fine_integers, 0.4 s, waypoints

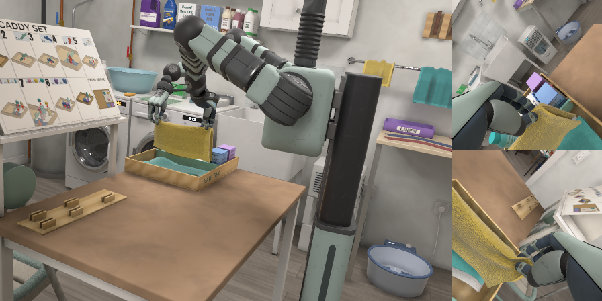R 568 -225 183, 0 -3 -100, 18 98 -3, 0, tips 15 38 102, 19 51 105, 1 45 103, -8 36 47. L 368 -202 197, -1 -2 -100, 18 98 -2, 0, tips 13 -37 102, 18 -50 105, 3 -50 105, -10 -44 102. Base. Camera -5 1128 480, 21 -95 -25, -96 -25 12
56819,-22541,18307,-2860,-31278,536,0,1493,3761,10163,1935,5053,10508,140,4469,10254,-824,3623,4717,36814,-20220,19727,-2908,-31245,322,0,1327,-3739,10189,1767,-4968,10526,340,-4991,10481,-1041,-4352,10240,0,0,0

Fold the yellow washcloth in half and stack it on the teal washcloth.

56462,-23704,16484,-2860,-31273,1123,0,1778,6441,8461,1652,3191,9709,429,3391,9539,-822,3590,4708,36399,-21632,18359,-2906,-31213,871,0,1812,-6549,8380,1616,-2778,9480,392,-3896,9958,-1041,-4341,10239,-10,0,-1
